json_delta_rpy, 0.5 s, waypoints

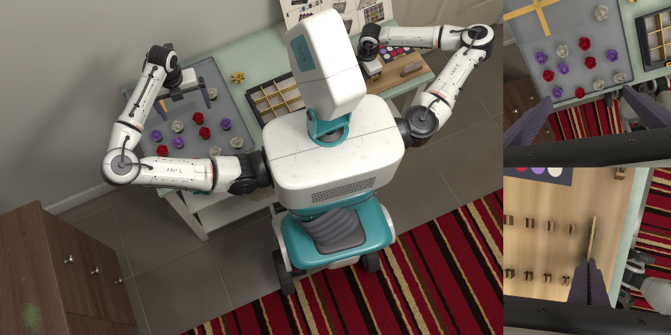R 413 -255 33, 0 -1 -100, -99 -15 0, 2. L 344 356 270, 0 0 -100, 0 -100 0, 128. Base. Camera -426 207 1461, 40 0 -92, -24 -96 -11

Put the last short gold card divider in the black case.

{"right": {"position": {"x": 2.3, "y": 12.8, "z": 57.6}, "rotation": {"roll": 0.4, "pitch": -0.2, "yaw": -4.9}, "grip": 0.00}}
